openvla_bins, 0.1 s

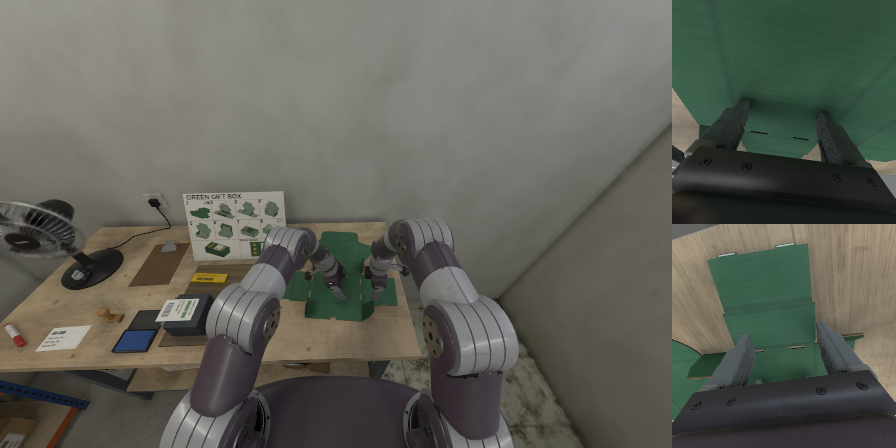R 147 239 851, 0 71 70, -2 70 -71, 76. L 27 252 898, 39 69 61, 7 -68 73, 82. Base. Camera 819, 0 -73 -69

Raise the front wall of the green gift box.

130 123 131 131 128 129 214 128 123 124 128 129 129 222 128 128 128
